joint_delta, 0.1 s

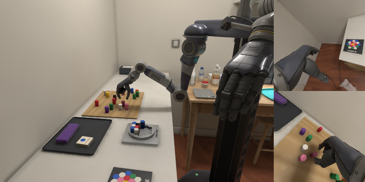R joints 84 17 -38 108 6 -85 9, 347 -522 75, 0 0 -100, 62 -78 0, 19, tips 15 23 124, 15 71 125, 6 44 74, -10 40 66, -21 39 60. L joints 44 88 -52 89 62 -98 33, 559 240 353, 0 0 -100, -100 0 0, 96, tips 15 12 123, 21 -106 124, 4 -106 125, -13 -107 122, -28 -104 102. Torso joints 601. Base. Camera 957 401 522, -58 -74 -34, -79 62 -1

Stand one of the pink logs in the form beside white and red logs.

R500482499486488528497500t500501500i500500500m500500500r500500500l499500500 B500500500
